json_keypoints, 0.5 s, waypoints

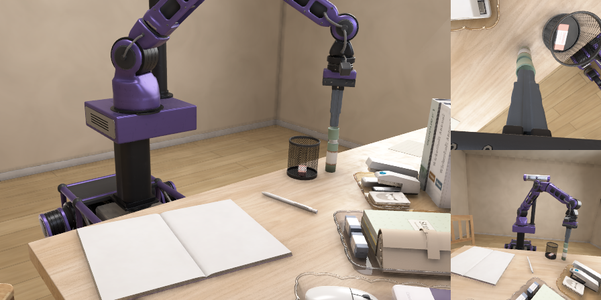R 485 341 891, 0 0 -100, -75 -66 0, 0. Camera 1202 -590 1193, -74 59 -32, 61 79 2
{"arm": {"points": [485.4, 341.2, 1011.1, 492.6, 347.7, 891.1, 477.5, 334.6, 891.2]}}

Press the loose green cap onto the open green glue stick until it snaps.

{"arm": {"points": [483.6, 339.3, 987.6, 490.7, 345.8, 867.6, 475.5, 332.6, 867.7]}}
